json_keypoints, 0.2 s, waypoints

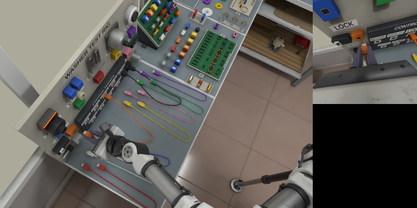R 828 391 193, 79 21 -58, 26 -97 0, 16. Camera 543 465 1095, 21 -34 -92, -72 -69 9
{"arm": {"points": [733.3, 365.8, 261.9, 823.1, 408.7, 192.7, 832.5, 374.1, 192.6]}}

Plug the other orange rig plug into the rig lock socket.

{"arm": {"points": [751.0, 387.2, 257.9, 842.6, 423.3, 188.6, 848.0, 404.1, 188.6]}}
